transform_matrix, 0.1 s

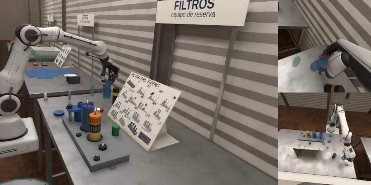R 689 175 121, 0 0 -100, 86 51 0, 51, tips 21 29 177, 34 102 178, 9 102 178, -14 57 86, -30 57 77. Base. Camera 83 -1154 507, 53 79 -29, 84 -53 9
matrix: -0.506 0.863 -0.005 0.689 0.863 0.506 0.001 0.175 0.003 -0.003 -1.000 0.121; gripper: 0.051; thumb: 0.021 0.029 0.177; index: 0.034 0.102 0.178; middle: 0.009 0.102 0.178; ring: -0.014 0.057 0.086; little: -0.030 0.057 0.077
base: 0.000 0.000 0.000

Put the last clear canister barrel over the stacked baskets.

matrix: -0.506 0.863 -0.004 0.687 0.863 0.506 0.001 0.172 0.003 -0.003 -1.000 0.126; gripper: 0.036; thumb: 0.022 0.048 0.173; index: 0.033 0.092 0.176; middle: 0.009 0.092 0.176; ring: -0.014 0.058 0.083; little: -0.030 0.058 0.075
